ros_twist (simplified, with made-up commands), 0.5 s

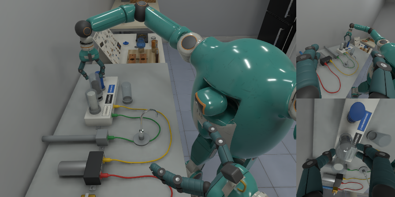R 384 -547 1011, 0 0 -100, -97 24 0, 48, tips 0 -33 145, 12 33 147, -12 33 146. L 437 149 1204, 2 -100 -7, -97 -4 25, 126, tips 0 75 145, 12 -74 147, -12 -74 147. Base. Camera 647 328 1554, -44 -65 -63, -82 57 -2

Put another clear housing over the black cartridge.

right_twist: {linear: {x: 0.000, y: 0.001, z: -0.024}, angular: {x: 0.00, y: 0.00, z: 0.00}}
right_gripper: {position: 0.034}
right_thumb: {thumb_x: 0.000, thumb_y: 0.000, thumb_z: 0.000}
right_index: {index_x: 0.000, index_y: 0.000, index_z: 0.000}
right_middle: {middle_x: 0.000, middle_y: 0.000, middle_z: 0.000}
left_twist: {linear: {x: 0.000, y: 0.000, z: 0.000}, angular: {x: 0.00, y: 0.00, z: 0.00}}
left_gripper: {position: 0.126}
left_thumb: {thumb_x: 0.000, thumb_y: 0.000, thumb_z: 0.000}
left_index: {index_x: 0.000, index_y: 0.000, index_z: 0.000}
left_middle: {middle_x: 0.000, middle_y: 0.000, middle_z: 0.000}
cmd_vel: {linear: {x: 0.000, y: 0.000}, angular: {z: 0.000}}
